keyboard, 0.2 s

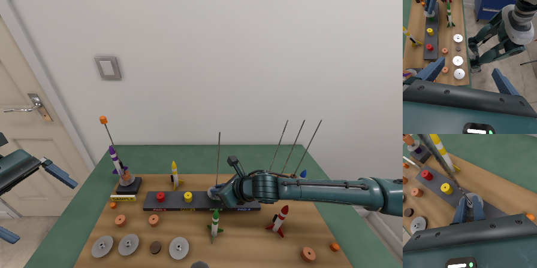R 52 485 353, -50 71 49, 70 0 71, 15. L -324 318 190, 69 70 -19, -26 -1 -97, 110. Base. Head 0 35. Camera 576, 0 57 82, 100 0 0

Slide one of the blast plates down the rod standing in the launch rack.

R> d1 f11 x14
